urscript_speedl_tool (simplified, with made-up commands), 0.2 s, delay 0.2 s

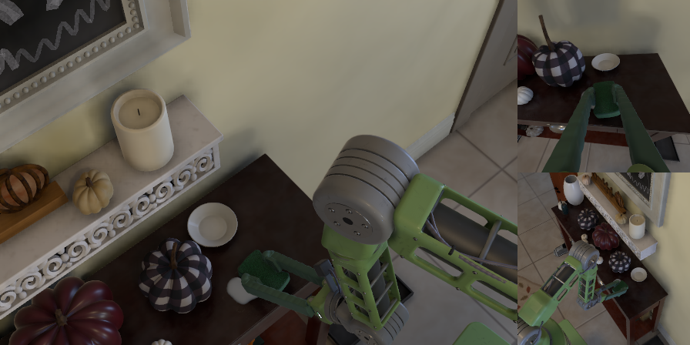R -3 1341 568, -62 59 52, 64 0 76, 43. Camera 2125, -1 86 51, 100 1 0

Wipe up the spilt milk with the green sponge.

speedl(in_tool([-0.002, -0.110, 0.000, 0.00, 0.00, 0.00]), a=5)
rq_move(180)
